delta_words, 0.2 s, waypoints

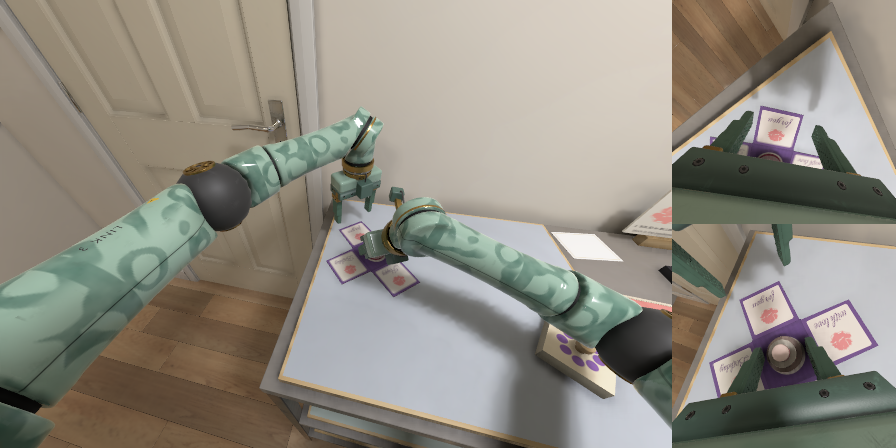R 94 408 365, -17 82 54, 96 1 29, 57. L 45 376 460, -1 100 4, 87 -1 49, 82. Base. Camera 446, 0 67 74, 100 0 0

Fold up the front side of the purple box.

R right 1 up 2 near 3 tipaway 1 ccw 1 tipleft 1 L right 0 B500500500
